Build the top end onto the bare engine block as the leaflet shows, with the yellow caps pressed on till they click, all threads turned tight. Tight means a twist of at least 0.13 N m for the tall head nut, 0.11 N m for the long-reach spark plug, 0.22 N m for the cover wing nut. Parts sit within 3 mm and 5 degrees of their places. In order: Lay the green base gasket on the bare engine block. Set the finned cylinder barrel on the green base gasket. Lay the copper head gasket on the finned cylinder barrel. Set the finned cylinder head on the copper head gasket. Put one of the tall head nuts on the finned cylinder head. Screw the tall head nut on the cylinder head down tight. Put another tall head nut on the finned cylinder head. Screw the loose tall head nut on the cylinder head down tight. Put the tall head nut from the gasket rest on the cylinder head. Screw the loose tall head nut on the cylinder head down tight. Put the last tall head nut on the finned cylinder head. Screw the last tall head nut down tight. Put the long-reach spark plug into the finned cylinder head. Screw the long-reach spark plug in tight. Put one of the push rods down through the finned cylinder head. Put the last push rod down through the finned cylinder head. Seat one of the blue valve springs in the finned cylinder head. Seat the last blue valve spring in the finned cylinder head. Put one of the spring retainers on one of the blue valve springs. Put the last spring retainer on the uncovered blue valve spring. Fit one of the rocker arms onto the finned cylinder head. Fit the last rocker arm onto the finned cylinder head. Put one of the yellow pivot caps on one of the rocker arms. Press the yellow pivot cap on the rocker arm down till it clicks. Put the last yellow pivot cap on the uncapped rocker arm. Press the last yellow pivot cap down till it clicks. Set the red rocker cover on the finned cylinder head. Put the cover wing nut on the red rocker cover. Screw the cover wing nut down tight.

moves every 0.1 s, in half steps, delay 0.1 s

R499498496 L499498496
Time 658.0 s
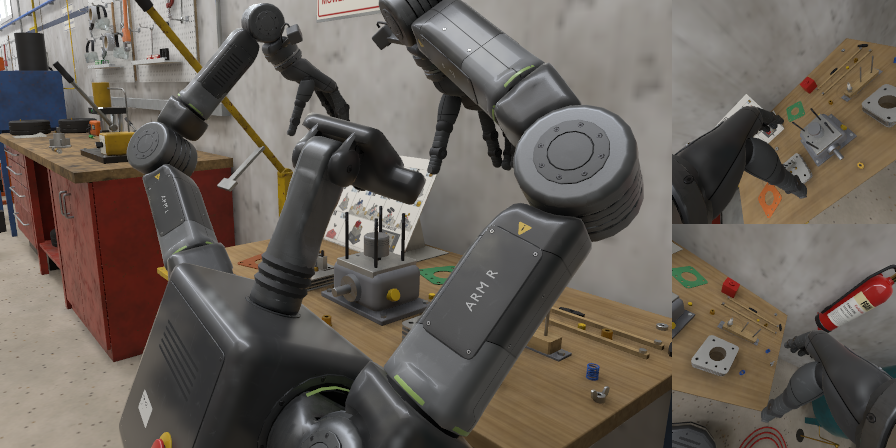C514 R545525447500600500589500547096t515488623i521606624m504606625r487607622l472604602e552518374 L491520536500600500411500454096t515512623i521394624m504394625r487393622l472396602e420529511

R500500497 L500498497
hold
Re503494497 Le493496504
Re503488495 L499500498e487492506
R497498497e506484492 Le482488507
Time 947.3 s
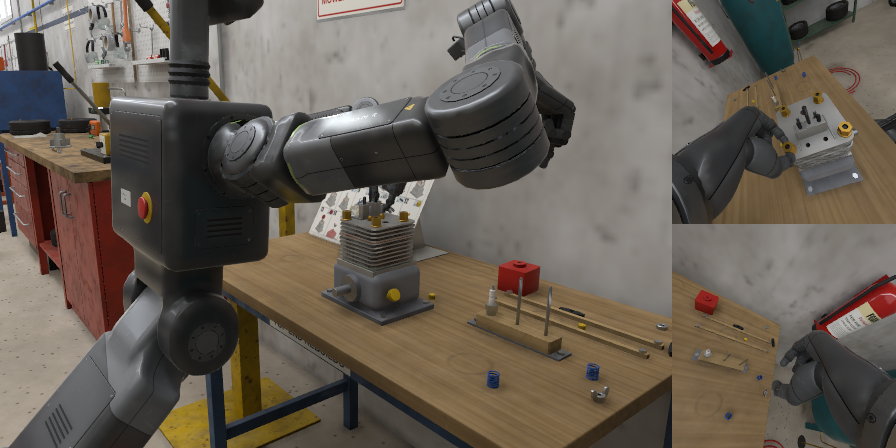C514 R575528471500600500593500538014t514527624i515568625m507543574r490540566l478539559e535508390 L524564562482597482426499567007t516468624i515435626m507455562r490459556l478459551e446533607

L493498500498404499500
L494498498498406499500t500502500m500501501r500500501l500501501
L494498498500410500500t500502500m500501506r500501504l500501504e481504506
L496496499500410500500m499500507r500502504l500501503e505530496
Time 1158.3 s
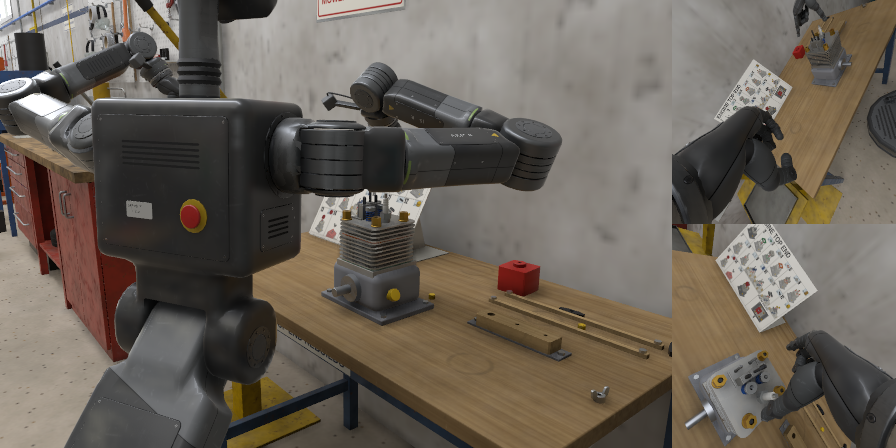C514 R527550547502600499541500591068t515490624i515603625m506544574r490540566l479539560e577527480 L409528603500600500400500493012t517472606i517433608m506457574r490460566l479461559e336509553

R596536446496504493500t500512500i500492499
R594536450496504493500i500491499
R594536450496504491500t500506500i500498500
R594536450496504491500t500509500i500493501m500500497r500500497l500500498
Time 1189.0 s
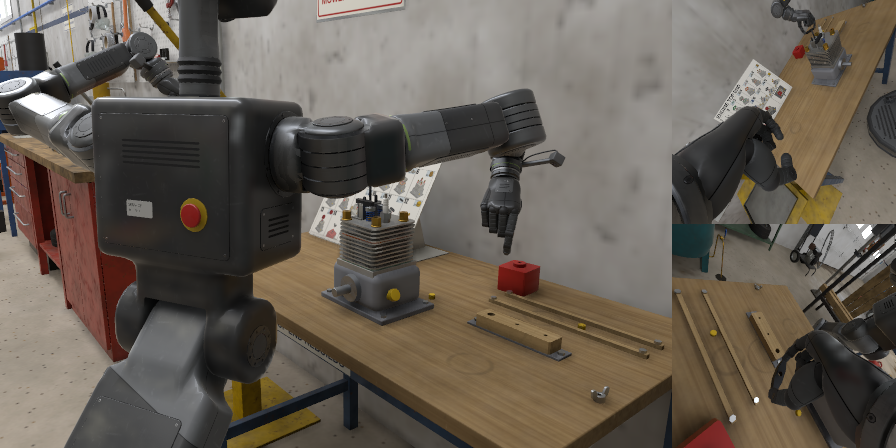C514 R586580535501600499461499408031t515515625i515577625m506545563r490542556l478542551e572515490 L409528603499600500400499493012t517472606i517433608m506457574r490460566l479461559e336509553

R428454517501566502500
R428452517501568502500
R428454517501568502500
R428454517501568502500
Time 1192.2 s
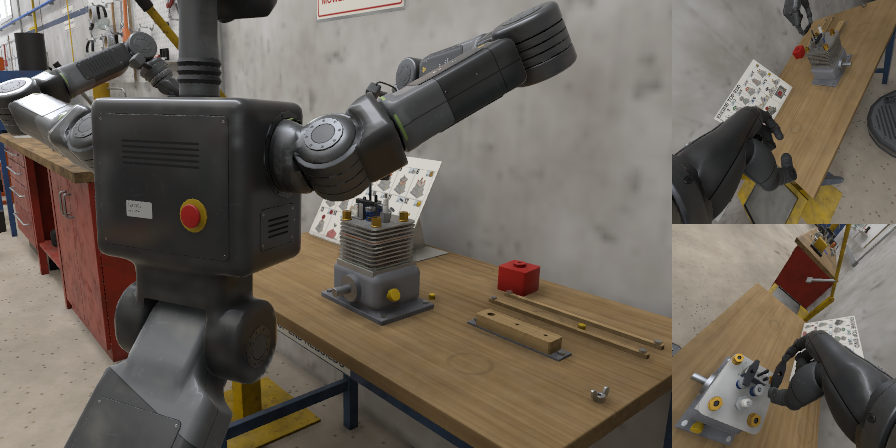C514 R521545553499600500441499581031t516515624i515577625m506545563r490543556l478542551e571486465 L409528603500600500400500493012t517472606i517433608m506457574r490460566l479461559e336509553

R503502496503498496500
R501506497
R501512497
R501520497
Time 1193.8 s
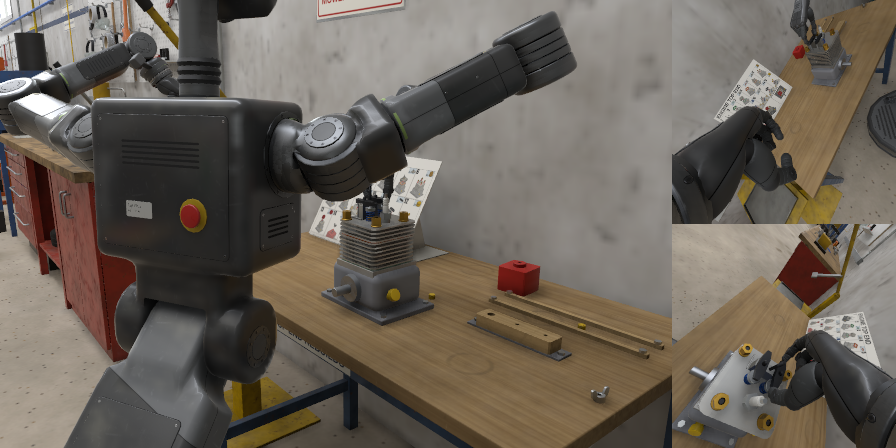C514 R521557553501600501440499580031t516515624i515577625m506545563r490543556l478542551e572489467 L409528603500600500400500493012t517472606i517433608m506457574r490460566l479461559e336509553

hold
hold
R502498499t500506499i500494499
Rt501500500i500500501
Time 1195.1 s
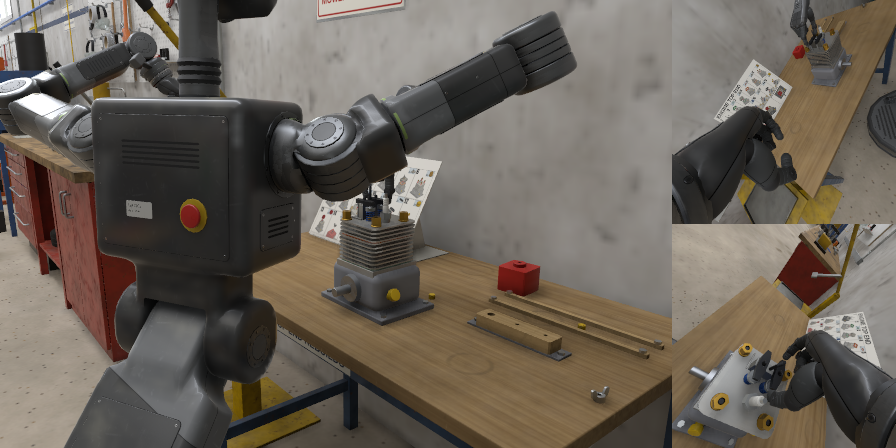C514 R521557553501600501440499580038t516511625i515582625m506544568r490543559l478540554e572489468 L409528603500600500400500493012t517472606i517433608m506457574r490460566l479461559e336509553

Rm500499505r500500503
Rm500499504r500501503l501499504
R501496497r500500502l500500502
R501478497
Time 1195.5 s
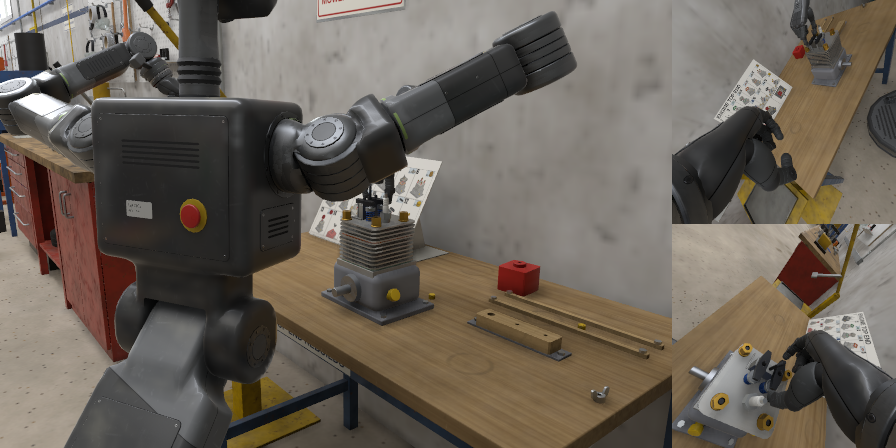C514 R521557553501600501440499580038t515510625i515582625m506543574r490541564l479539559e572489468 L409528603500600500400500493012t517472606i517433608m506457574r490460566l479461559e336509553

R505462497t500502500i500497500r500499502
R534466497t500508500i500492500
R564488494t500511500i500488500
R585524492t500511500i500488500
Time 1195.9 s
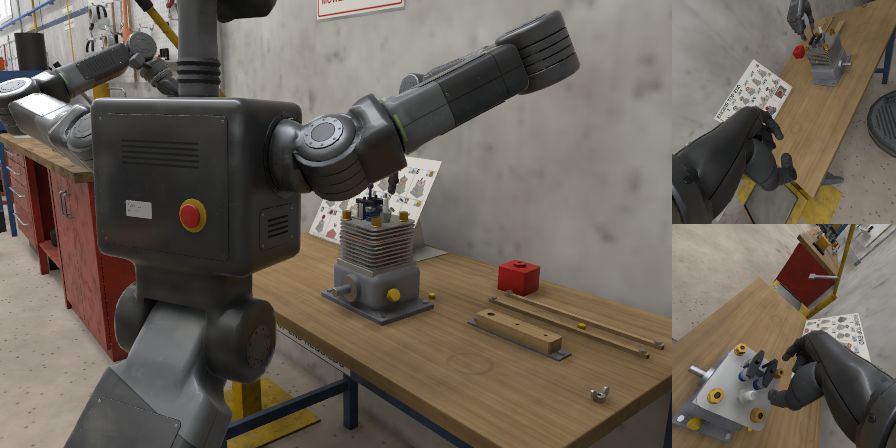C514 R525552552501600502440499580031t515515625i515577626m506543574r490540566l478539559e572489465 L409528603500600500400500493012t517472606i517433608m506457574r490460566l479461559e336509553

R591552491t500509500i500494500
R582576491t500503500i500496500
R568588494t500504500
R551598495498502501500t500503499i500494499r500500499
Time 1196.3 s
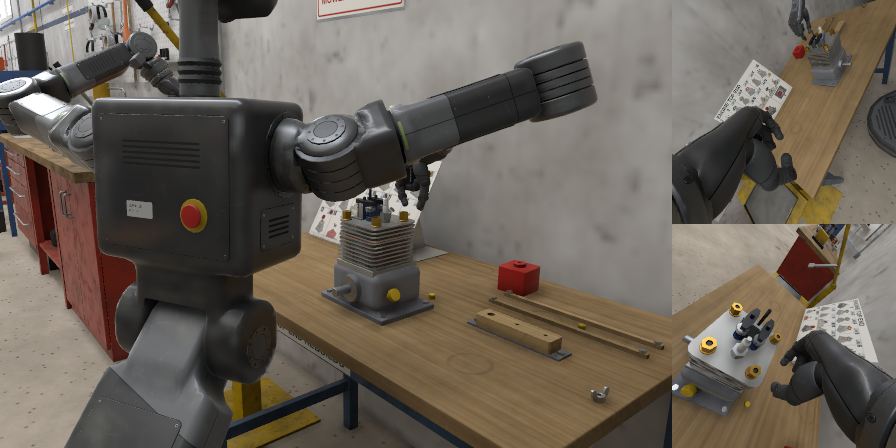C514 R542563551500600501440499580017t515524625i515569626m506543574r490540566l478539559e577499459 L409528603500600500400500493012t517472606i517433608m506457574r490460566l479461559e336509553

R542606495t500502500i500499500r500500499e512552507
R534606497r500501500e511554513
R530608497r500500501
R522600496
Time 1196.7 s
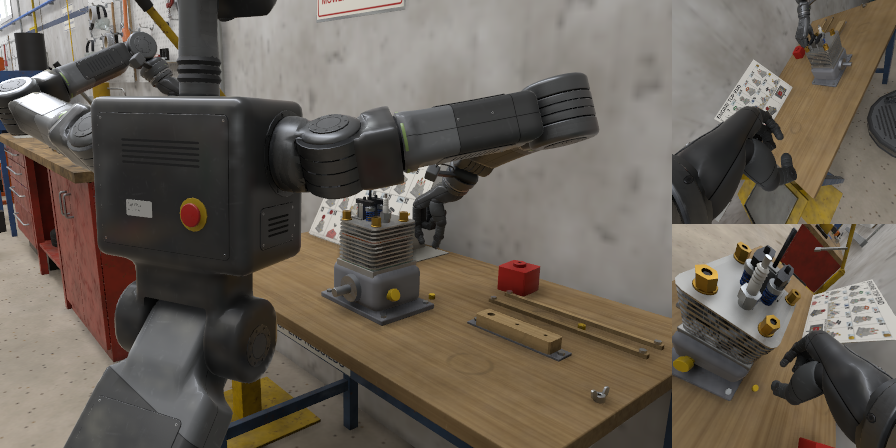C514 R550585550499600500441500581014t515526625i515567626m506543574r490540566l478539559e580509460 L409528603500600500400500493012t517472606i517433608m506457574r490460566l479461559e336508553

R518590496
R511568499
R506552499
R502528499
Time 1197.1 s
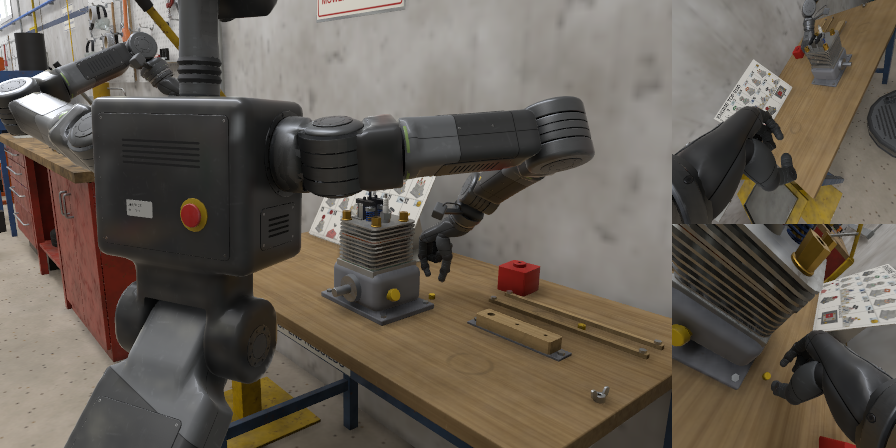C514 R553602550500600500441500581014t515526625i515567626m506543574r490540566l478539559e580518464 L409528603499600500400499493012t517472606i517433608m506457574r490460566l479461559e336508553

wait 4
R499498498
hold
hold
R496516497
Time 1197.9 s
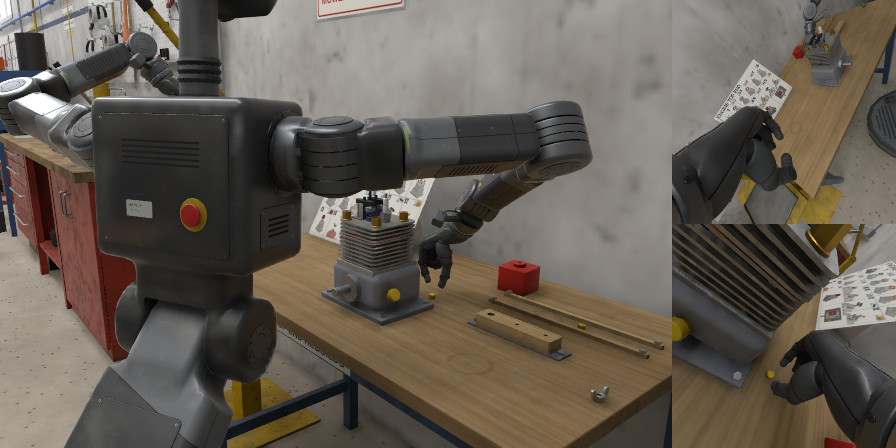C514 R553605550500600501441499581014t515526625i515567626m506543574r490540566l478539559e580520465 L409528603500600500400500493012t517472606i517433608m506457574r490460566l479461559e336508553

R495532498497502499500
R495538498
R497530499
R499518498
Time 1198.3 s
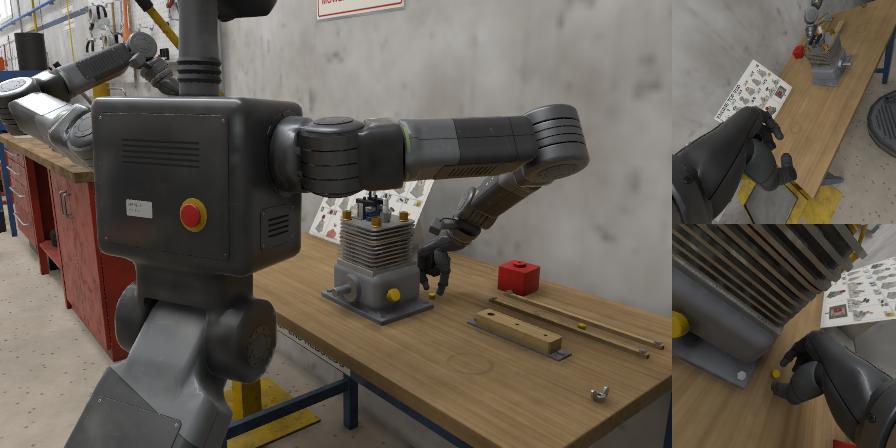C514 R553610550500600499441501581014t515526625i515567626m506543574r490540566l478539559e580521467 L409528603499600500400499493012t517472606i517433608m506457574r490460566l479461559e336508553

hold
hold
Rt500504500i500496500
Rt500506500i500494500
Rt500506500i500494500
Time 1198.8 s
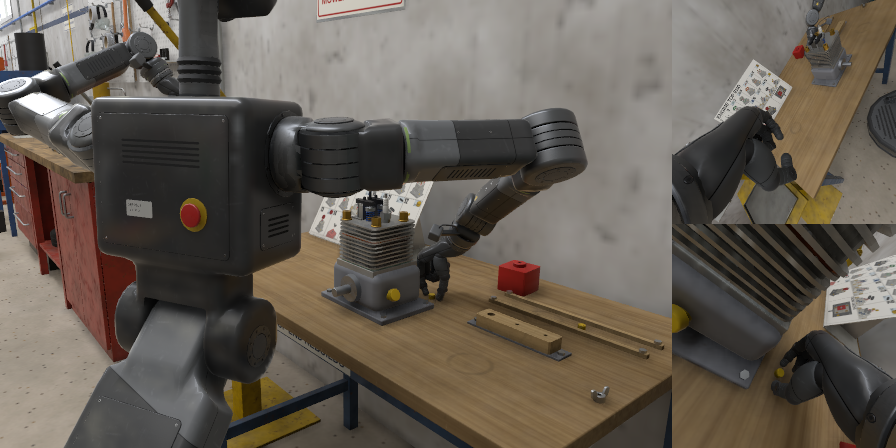C514 R553612550500600499442501581013t515527625i515567626m506543574r490540566l478539559e580523468 L409528603500600500400500493012t517472606i517433608m506457574r490460566l479461559e336508553

Rt500506500i501494500
Rt500505500i501494500
Rt500505500i501493500
Rt500504498i500495498r500500499
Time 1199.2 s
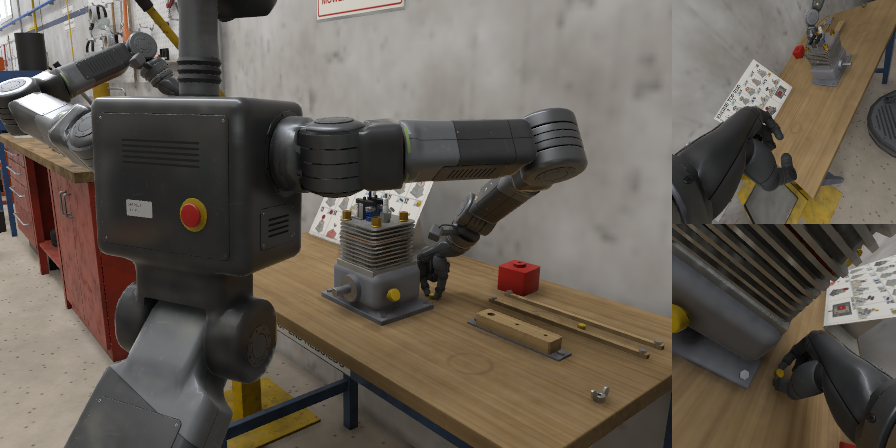C514 R553612550500600499442501581004t515533625i516560626m506543574r490540566l478539559e580523468 L409528603500600500400500493012t517472606i517433608m506457574r490460566l479461559e336508553

Rt500508497i501491496m500500497r500500497l501500498
Rt501510496i501490496
Rt501512497m500500497r500500497l501500497
Rm500500497r500500497
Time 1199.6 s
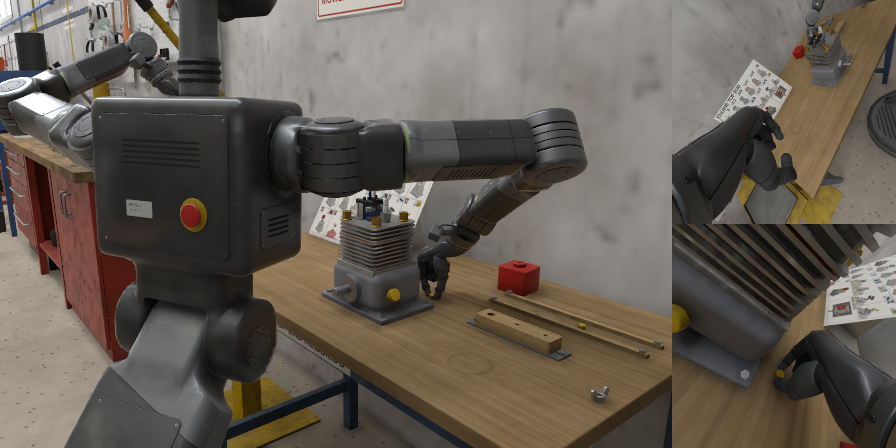C514 R553612550500600499442501581003t515533624i516558625m506544572r490540564l479540558e580523468 L409528603500600500400499493012t517472606i517433608m506457574r490460566l479461559e336508553

Rt501511497m500500497r500500497l501500498
Rt501510497i502490497m500500497r500500497l500500498
hold
R499496498m500500497r500500497l500500498
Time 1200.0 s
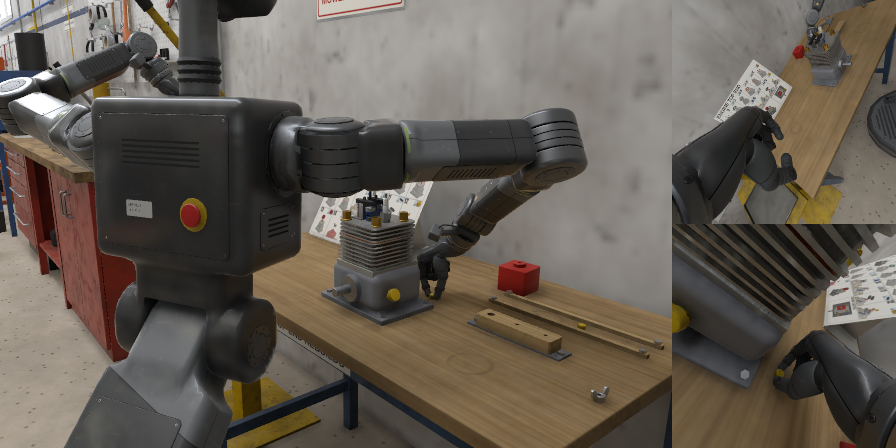C514 R553612550500600499442501581002t515534625i516559626m506544568r490540561l479540555e580523468 L409528603500600500400500493012t517472606i517433608m506457574r490460566l479461559e336508553

R499490498
R501482497m500500497r500501498l500501498
R501478497
R500474500i501489496m500501498r500501499l500501498
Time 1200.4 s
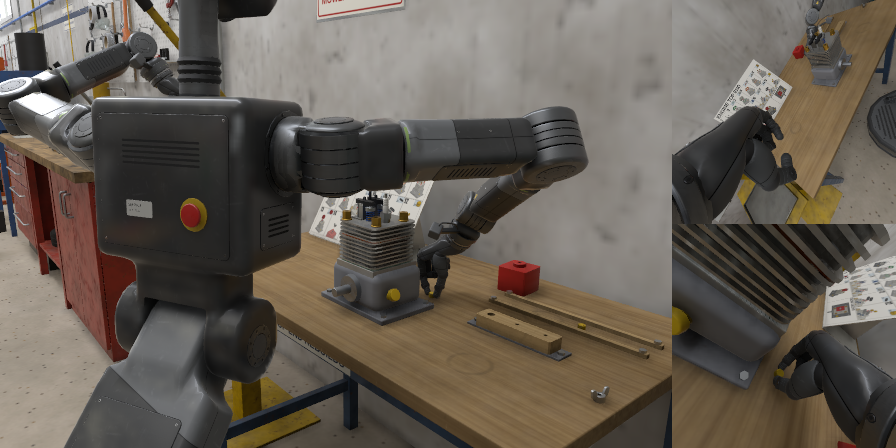C514 R552611550500600499442501581002t515534624i516559626m507544565r490540558l479540553e580522467 L409528603500600500400499493012t517472606i517433608m506457574r490460566l479461559e336508553

R500474500
R497456499m500501498r499501499l500501499
R497422499e503478470
R494394501e501468470
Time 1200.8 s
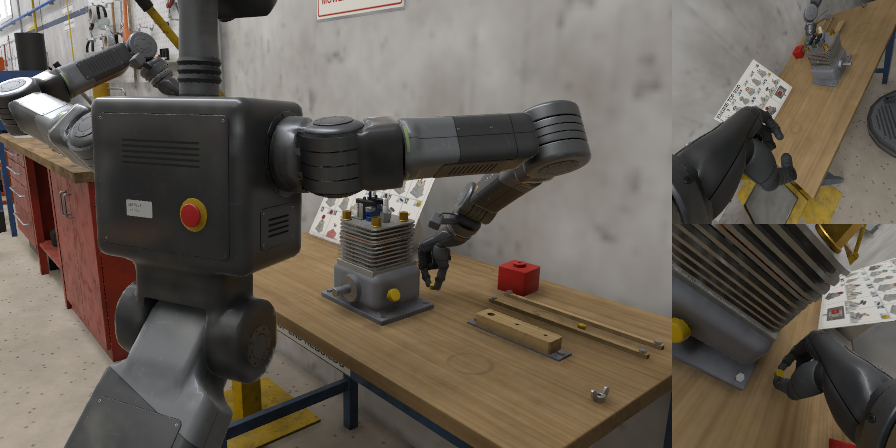C514 R552605550500600499442501581003t515534625i516558626m507545563r490541557l478541551e580519465 L409528603499600500400499493012t517472606i517433608m506457574r490460566l479461559e336508553

R490384498500498500500t502511497r500501499
R484386499500494500500
R476388501500486500500
R463390502500476500500
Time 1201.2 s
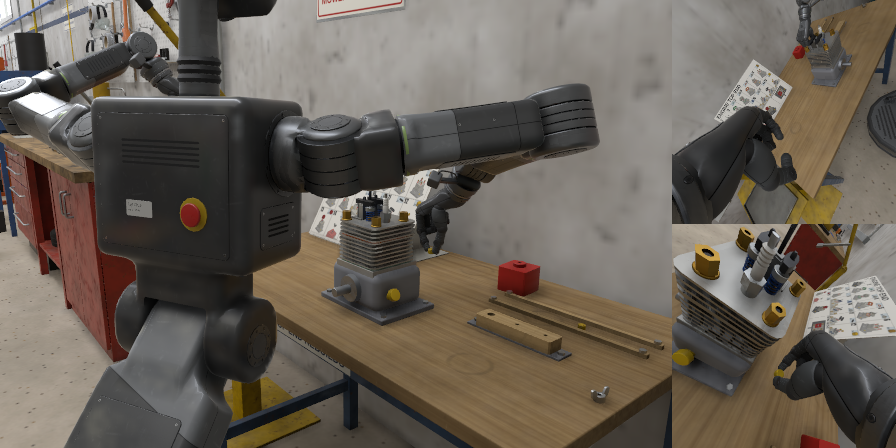C514 R550583550501600500440500580003t515534625i516558625m507545562r490542556l478542551e580512460 L409528603500600500400500493012t517472606i517433608m506457574r490460566l479461559e336508553

R451394504498466501500
R442400504498458501500
R436406505498454501500
R431408505500450500500e480458554
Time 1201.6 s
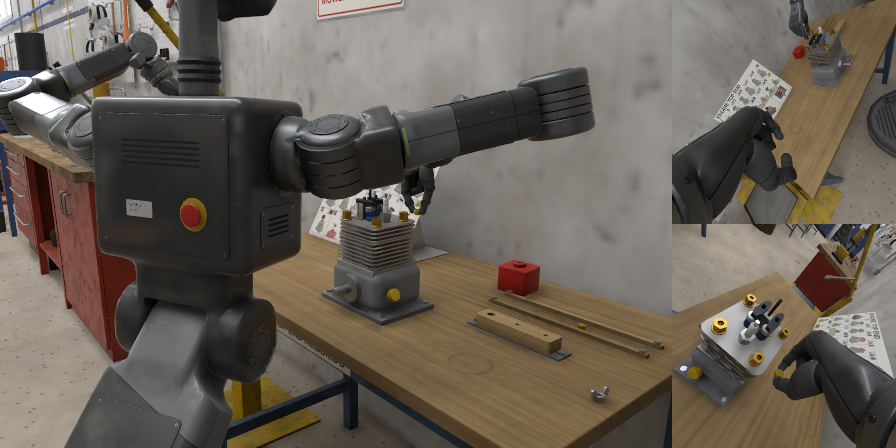C514 R541561551501600500424501565003t516534625i516558625m507545562r490542556l478542551e579506463 L409528603499600500400499493012t517472606i517433608m506457574r490460566l479461559e336508553

R429408505500448500500e477460558
R431420505498452501500e475466559
R437442504498462501500e477476553
R453476503500474500500e483484537
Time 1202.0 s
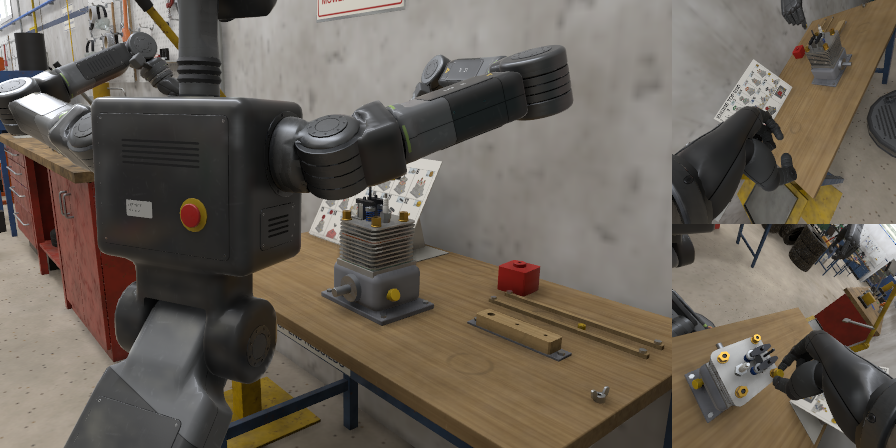C514 R527544552501600499406501535003t516534625i516558625m507545562r490542556l478542551e574498474 L409528603499600500400499493012t517472606i517433608m506457574r490460566l479461559e336508553

R476512501
R495528498
R503520496
hold
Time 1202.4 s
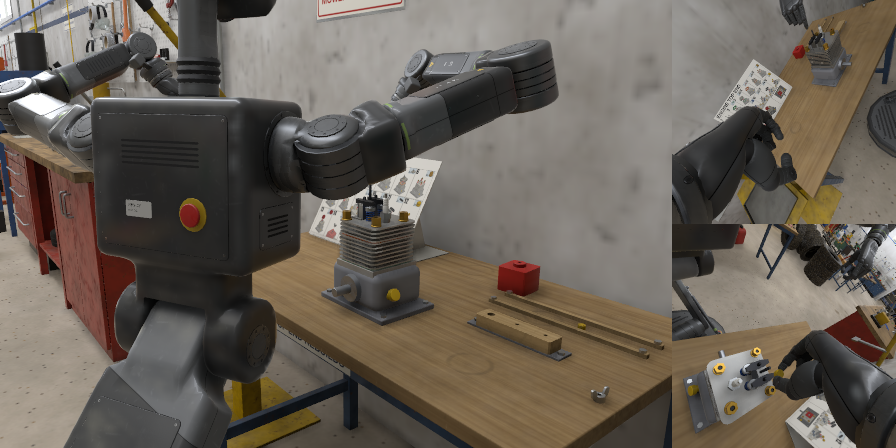C514 R521544553501600499403501524003t516534625i516558625m507545562r490542556l478542551e572497479 L409528603500600500400500493012t517472606i517433608m506457574r490460566l479461559e336508553

hold
hold
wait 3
R501500497501500502500
R500504496
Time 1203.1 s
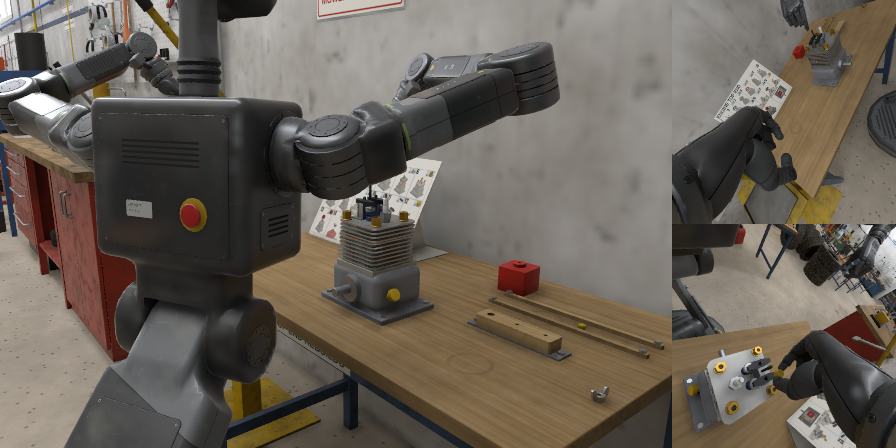C514 R521544553501600499403501524003t516534625i516558625m507545562r490542556l478542551e572497479 L409528603500600500400500493012t517472606i517433608m506457574r490460566l479461559e336508553

R500508496
R501512497
R502520499
R501528497
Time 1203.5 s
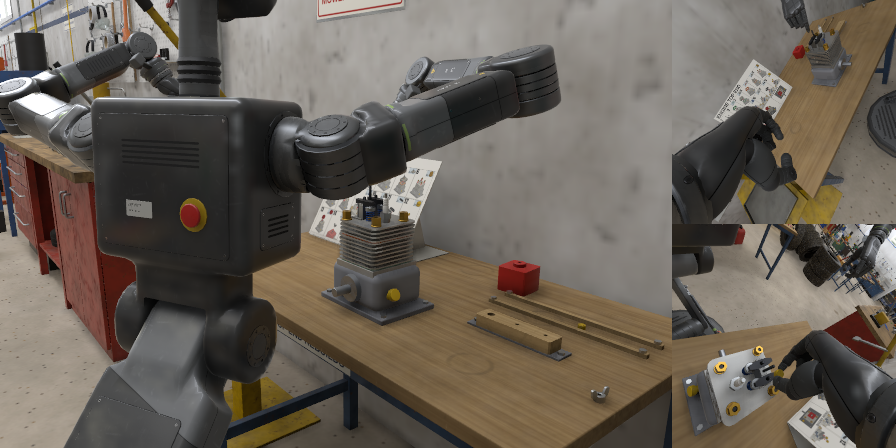C514 R520547553500600500403500524003t516534625i516558625m507545562r490542556l478542551e573499479 L409528603500600500400500493012t517472606i517433608m506457574r490460566l479461559e336508553

R501532497
R501530497
R501520497
R501510497
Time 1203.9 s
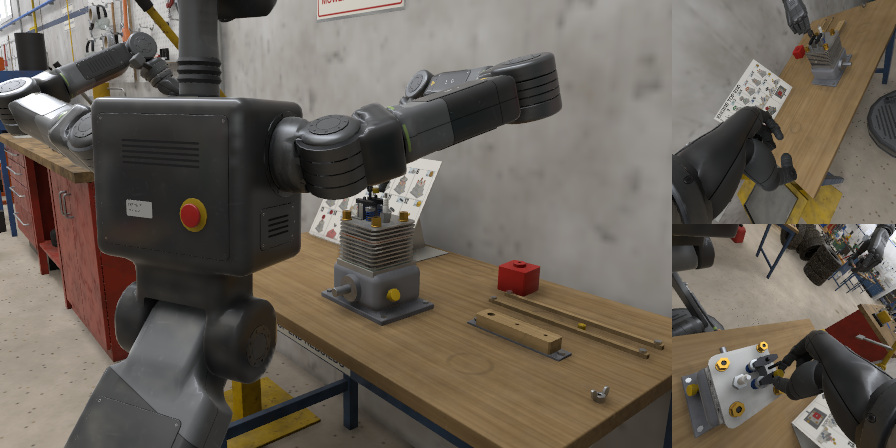C514 R520553553500600500403501524003t516534625i516558625m507545562r490542556l478542551e574501479 L409528603500600500400500493012t517472606i517433608m506457574r490460566l479461559e336508553

R501506497
R501508497
hold
hold
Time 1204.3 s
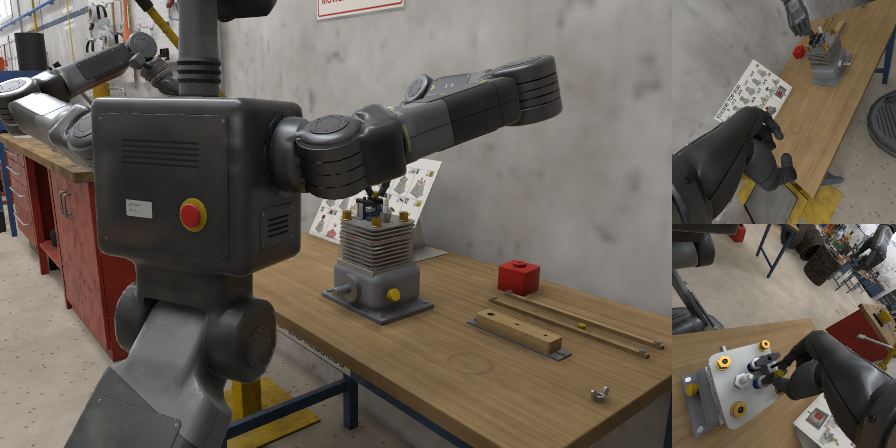C514 R520555553500600500403500524003t516534625i516558625m507545562r490542556l478542551e574502479 L409528603500600500400500493012t517472606i517433608m506457574r490460566l479461559e336508553

hold
Rt500508498i501493498r500501500
Rt500503499i500498499
Rt500499500i500501500r500499500
Ri500501500r500499500
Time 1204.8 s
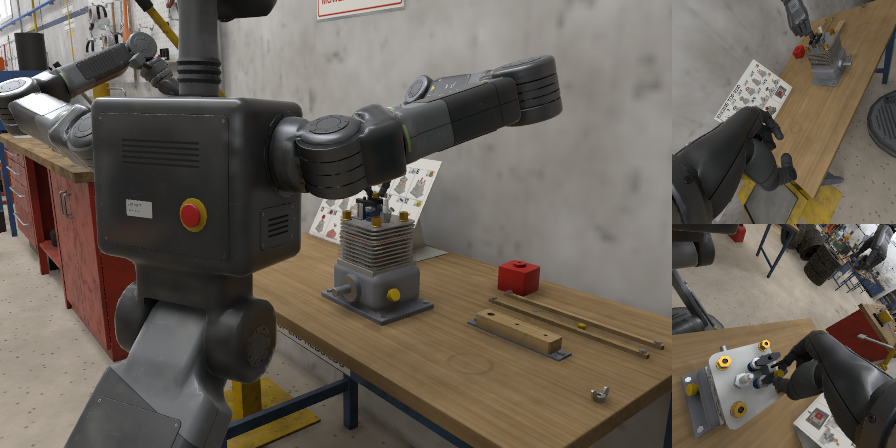C514 R521555553500600500403500524004t515534625i516559626m507545562r490543556l478542551e574502479 L409528603500600500400500493012t517472606i517433608m506457574r490460566l479461559e336508553

Rt500498500i500501500
Rt500498500i499502500
Rt500496500i499503500
Rt500498500m500500502r500500501l500499501
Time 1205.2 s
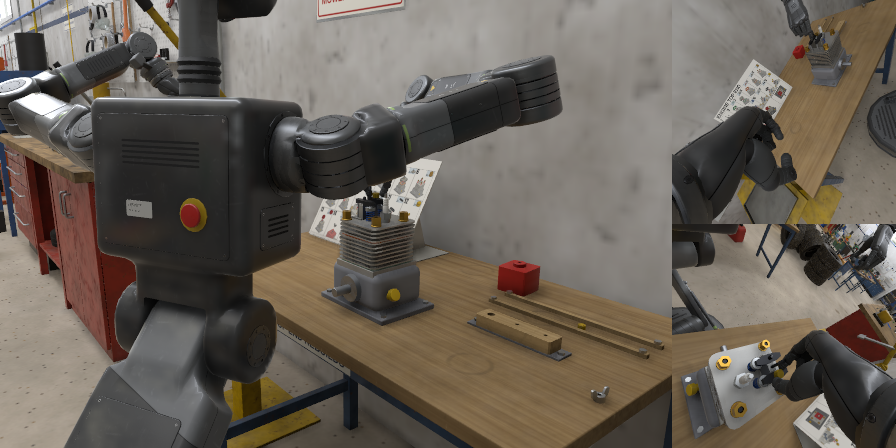C514 R521555553500600500403500524007t515531625i515561626m507545562r490542556l478542551e574502479 L409528603500600500400500493012t517472606i517433608m506457574r490460566l479461559e336508553

Rr500498503
Rm500499507r500499506l501498505
Rm500497506l501499504
Rm500499507r500500503l501498504
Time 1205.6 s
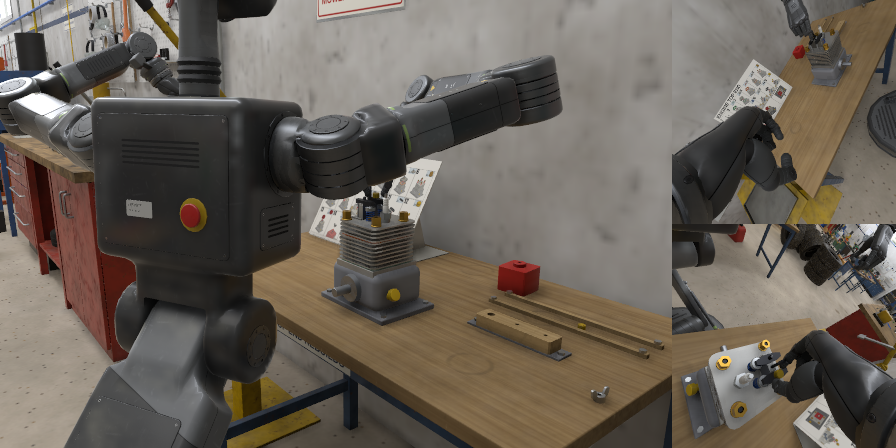C514 R521555553500600500403500524010t515529625i515564626m507545565r490540559l478540553e574502479 L409528603500600500400500493012t517472606i517433608m506457574r490460566l479461559e336508553

Rm500501504r500500502l500500504
Rt500501500m499501504r500500502
Rr500500502l500500502
Rr500500502l500500501
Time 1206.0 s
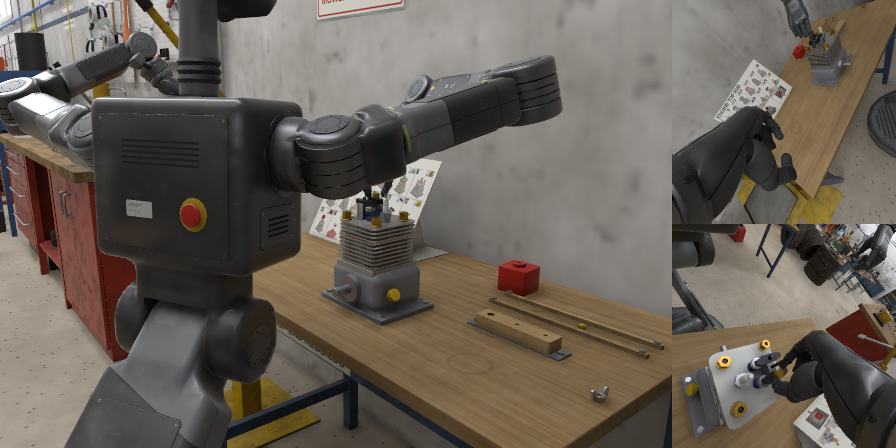C514 R521555553500600500403500524010t515529625i515564626m507544572r490540563l478539558e574502479 L409528603500600500400500493012t517472606i517433608m506457574r490460566l479461559e336508553

R501492497m500500501r500500502
R504480498501498502500
R504478498t500506500i501493500
R503486496
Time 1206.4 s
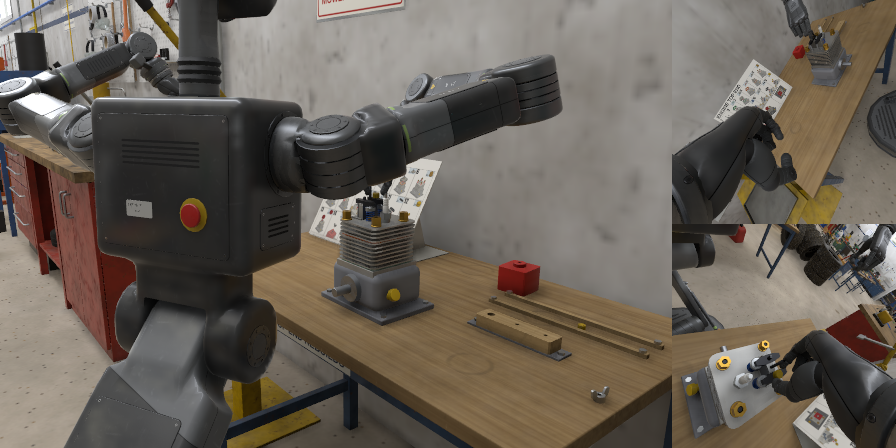C514 R521553553500600500403500524009t515530625i515564626m506544574r490540566l478539559e574502479 L409528603500600500400500493012t517472606i517433608m506457574r490460566l479461559e336508553

Rt500506500i501493500
R501498497t500506500i501493500
Rt500506499i501493499
Rt500506499
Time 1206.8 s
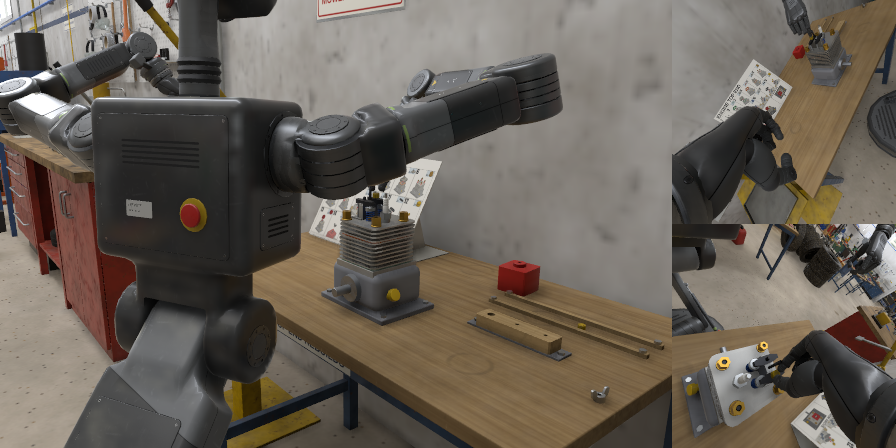C514 R521552553500600500403500524000t515538625i516555626m506544574r490540566l478539559e574501479 L409528603500600500400500493012t517472606i517433608m506457574r490460566l479461559e336508553

R501502497i501495499l501500500
R501510497t500507497i501492497m500500498r500500498l501500499
R501516497t500504498i501494498m500500497r500500497l501500497
R501516497m500500497r500500497
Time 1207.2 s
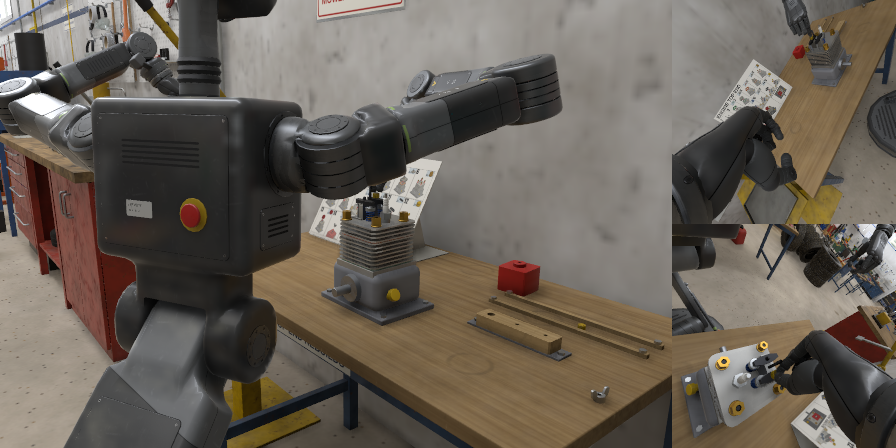C514 R521553553500600500403500523000t515541624i517552626m506544574r490540566l479539559e574502479 L409528603500600500400500493012t517472606i517433608m506457574r490460566l479461559e336508553

R503518496t501507498i502491497m500500497r500500497
R505522496t501509498i502491497m500500497r500500497l500501498
R505524496t501510497i501490496m500500497l500500498
R505528496497500499500t501511497i501489496m500500497r500500497l500500498
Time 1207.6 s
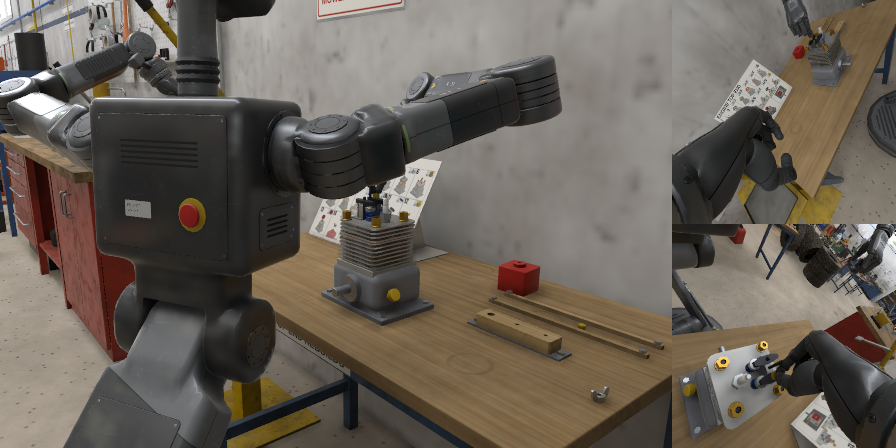C514 R520553553499600501403499524000t515541624i517551625m506544570r490540562l479539556e574502479 L409528602500600500400500493012t517472606i517433608m506457574r490460566l479461559e336508553

R505530496t502511496i502488495m500500497l500501498
R505530496
R505532496m500500497r500501498l500501498
hold
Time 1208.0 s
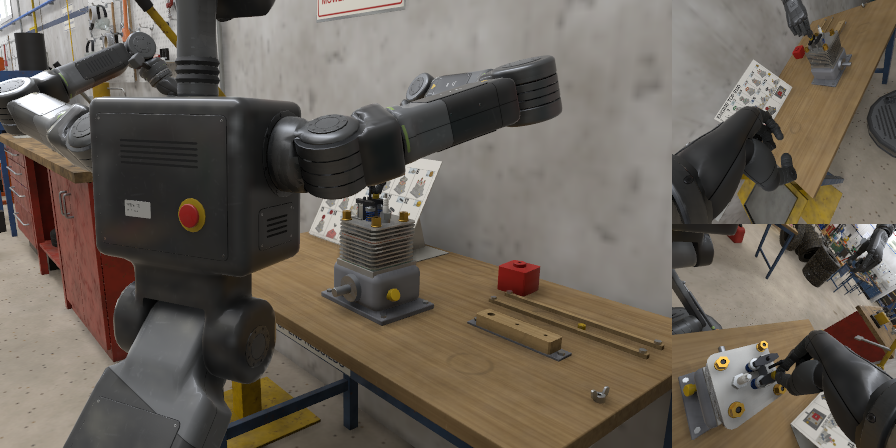C514 R520553553499600501403499524000t515541624i517551625m506544566r490540559l479541553e574502479 L409528602500600500400500493012t517472606i517433608m506457574r490460566l479461559e336508553

R505534496
Rm500501498r499501498l500501499
hold
hold
R506520495
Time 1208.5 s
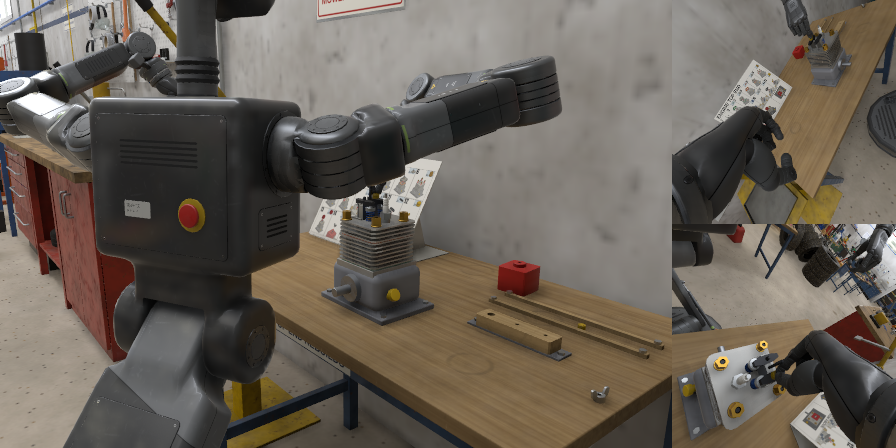C514 R520554553499600502403499524000t515541624i518551625m506545563r490542556l478542551e574502479 L409528602500600500400500493012t517472606i517433608m506457574r490460566l479461559e336508553

R506506495i501488496r500501500
R505496496t501505498i500494498m500500503r500500501l501499501
R504488494t501495500i499504499m500499506r500499506l501498505
R502488495t500489501i498511500m500499510
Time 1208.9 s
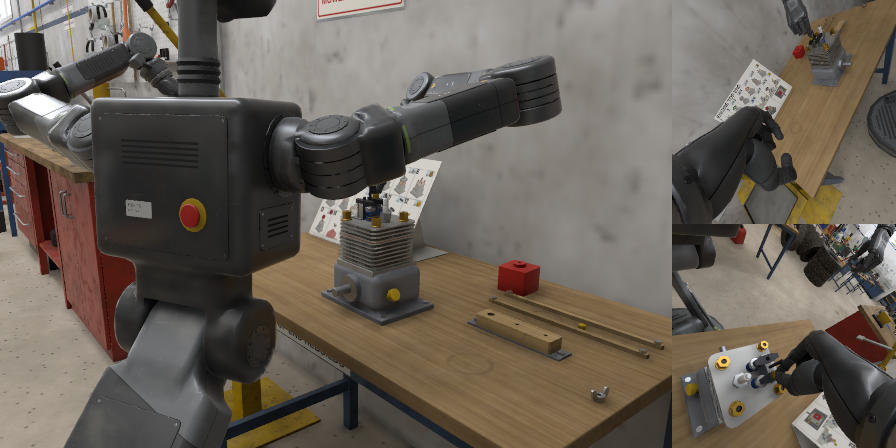C514 R521553553500600500403500524000t515541624i517552626m506545564r490542557l478541552e574502479 L409528603500600500400500493012t517472606i517433608m506457574r490460566l479461559e336509553

Rt500490501i498513500m500499508
R499508498m500499504r500500502l500500502
R500520500t500497500m500500502r500500502l500500502
R502520499t500507500i500495500r500499504l500499503
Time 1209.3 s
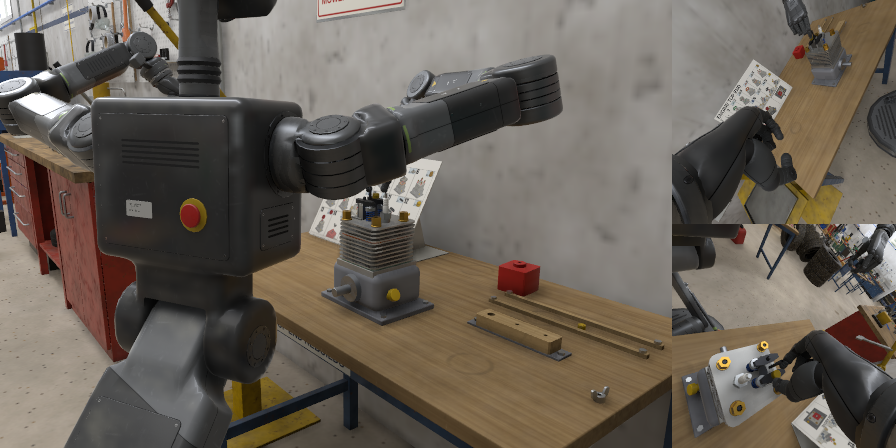C514 R521554552500600500403500524008t515531625i515564625m506543573r490541563l478540557e574502479 L409528603500600500400500493012t517472606i517433608m506457574r490460566l479461559e336508553

Rt500507500i500495500
Ri501494500
Rt501502499i501497499
Rt501506498i501492498m500500499r500500499l501500499
Rt502511496i502488496m500500497r500500497l501500497
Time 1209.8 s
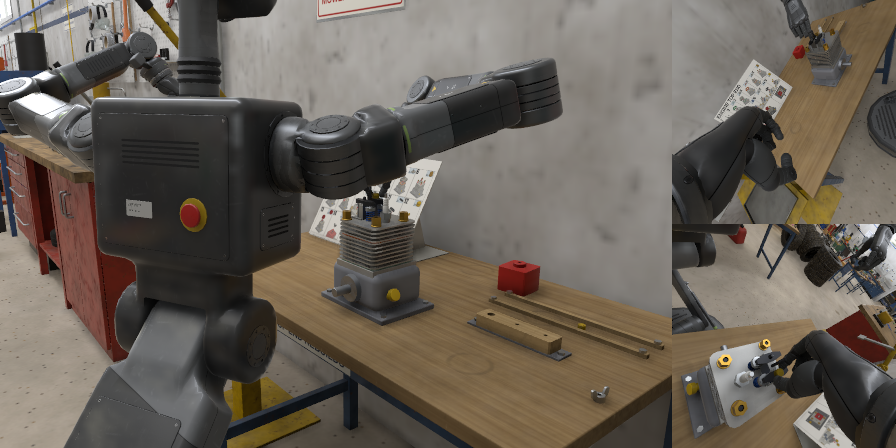C514 R521555553500600500403500524002t515535625i516561626m506544574r490540566l478539559e574503479 L409528603500600500400500493012t517472606i517433608m506457574r490460566l479461559e336508553

Rt501512496i502487496
Rt501513496m500500497r500500497l501501497
Rt501512496m500500497r500500497l501501497
Rm500500497
Rm500500497r500500497l500500498
